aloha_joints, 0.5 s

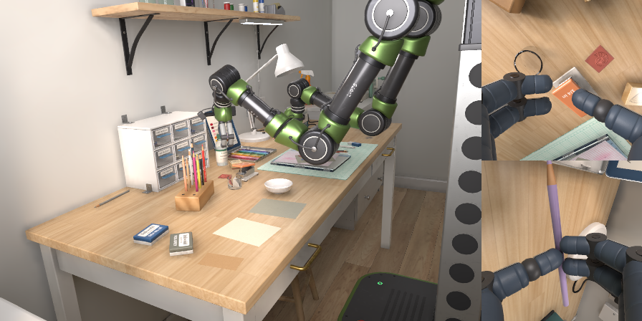R joints 4 15 102 -10 -108 -17, 655 -281 807, 73 -3 -68, 67 24 71, 0, tips 0 -8 129, 12 7 131, -12 7 131. L joints 6 23 106 30 -99 142, 601 221 872, 0 0 -100, 71 -71 0, 17, tips 0 18 130, 12 -17 131, -12 -16 130. Torso joints 500. Base. Camera -117 1251 1188, 52 -81 -28, -85 -52 -6
[0.104, 0.399, 1.853, 0.527, -1.736, 2.479, 0.14, 0.000, 0.018, 0.130, 0.012, -0.017, 0.131, -0.012, -0.016, 0.130, 0.078, 0.265, 1.774, -0.175, -1.881, -0.294, 0.00, 0.000, -0.008, 0.129, 0.012, 0.007, 0.131, -0.012, 0.007, 0.131, 0.500, 0.000, 0.000, 0.000]

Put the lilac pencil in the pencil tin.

[0.104, 0.399, 1.854, 0.528, -1.737, 2.479, 0.14, 0.000, 0.018, 0.130, 0.012, -0.017, 0.130, -0.012, -0.016, 0.130, -0.061, 0.486, 1.449, 0.071, -1.892, 0.614, 0.00, 0.000, 0.005, 0.121, 0.012, -0.007, 0.121, -0.012, -0.006, 0.121, 0.500, 0.000, 0.000, 0.001]
